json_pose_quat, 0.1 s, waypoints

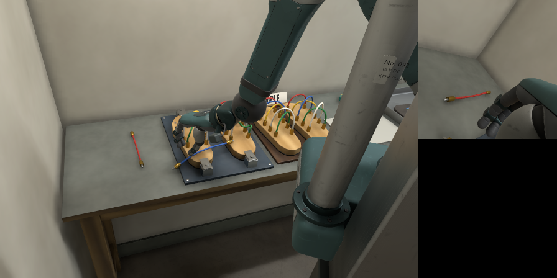R 184 483 74, -4 22 -98, 40 90 19, 23, tips 15 28 125, 21 66 125, 4 66 125. Base. Camera -436 279 612, 77 18 -61, 27 -96 6
{"arm": {"position": [0.184, 0.483, 0.074], "rotation": [0.041, -0.204, -0.973, -0.104], "gripper": 0.023, "thumb": [0.015, 0.028, 0.125], "index": [0.021, 0.066, 0.125], "middle": [0.004, 0.066, 0.125]}, "base": [0.000, 0.000, 0.000]}

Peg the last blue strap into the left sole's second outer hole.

{"arm": {"position": [0.185, 0.479, 0.069], "rotation": [0.112, -0.285, -0.940, -0.152], "gripper": 0.022, "middle": [0.004, 0.065, 0.125]}, "base": [0.000, 0.000, 0.001]}
